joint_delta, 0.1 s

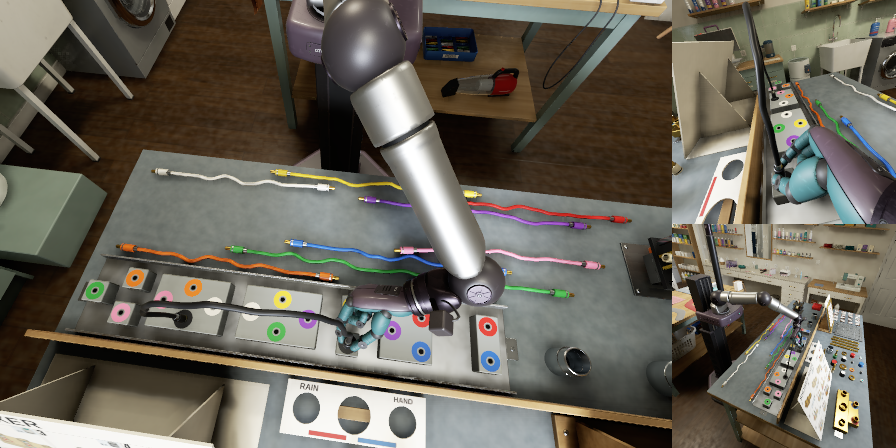R joints -11 82 35 52 88 -89 12, 706 96 933, 66 -31 -69, -43 -90 0, 3, tips 15 34 124, 16 59 125, 7 45 63, -10 43 56, -22 42 51. Torso joints 802. Base. Camera 747 74 1506, -41 -4 -91, -12 99 1

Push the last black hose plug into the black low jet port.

R499503500497501501498497t503531486i506471485m500500499r500500500l501500500 B500500500
